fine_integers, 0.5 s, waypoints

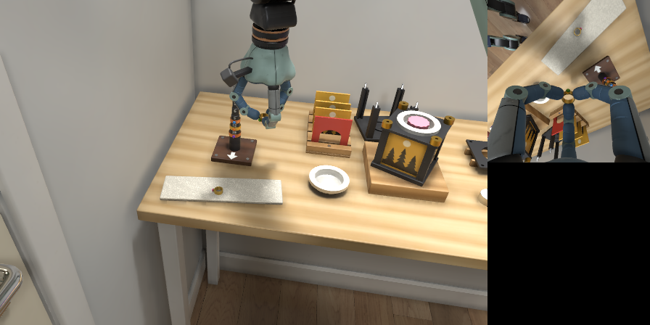R 499 -58 148, 1 0 -100, 95 -31 1, 17, tips 0 -17 132, 14 8 132, -14 8 132. Base. Camera -27 324 546, 66 -43 -61, -52 -85 3
49874,-5773,14833,25370,18422,87,1714,0,-1716,13196,1400,757,13194,-1441,831,13192,0,0,0

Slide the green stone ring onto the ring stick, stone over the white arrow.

61083,-6348,17598,18226,25486,-29,1428,0,-1619,13230,1210,708,13078,-1262,757,13065,-22,0,0
